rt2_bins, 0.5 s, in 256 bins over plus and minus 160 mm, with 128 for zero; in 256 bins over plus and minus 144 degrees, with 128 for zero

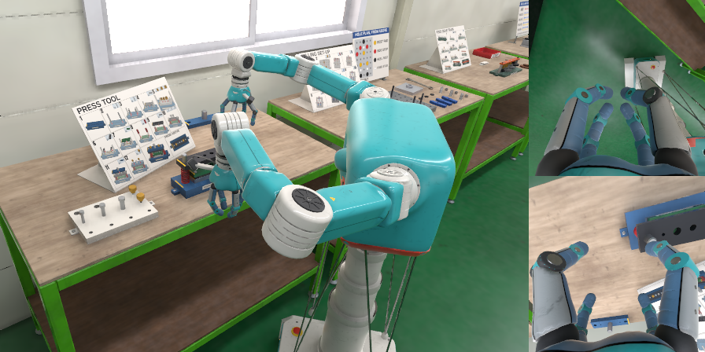R 501 -248 205, 1 1 -100, 99 -13 1, 94, tips 0 -53 123, 53 0 123, 0 54 123, -54 0 123. L 401 289 216, 1 0 -100, 65 -76 1, 19, tips 0 16 123, 16 0 123, 0 -16 123, -16 0 123. Base. Camera 217 1051 801, 11 -84 -53, -98 -18 7

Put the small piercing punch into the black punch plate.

0 128 128 128 128 128 128 66 128 128 128 128 128 128 128 128 128 128 128 128 127 128 128 128 128 128 218 128 128 128 128 128 128 128 128 128 128 128 128 131 132 122
